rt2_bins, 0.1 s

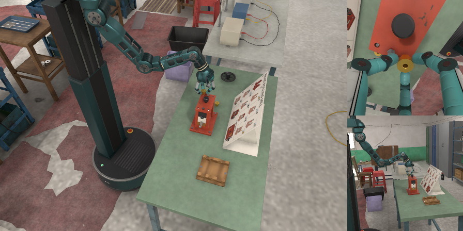R 570 190 210, 0 0 -100, -100 -8 0, 29, tips 0 -22 152, 20 11 152, -20 12 152. Base. Camera 958 -838 1233, -33 57 -75, 88 48 -2

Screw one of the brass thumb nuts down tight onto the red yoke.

0 128 128 127 128 127 112 236 128 130 128 127 128 128 130 127 128 128 128 128
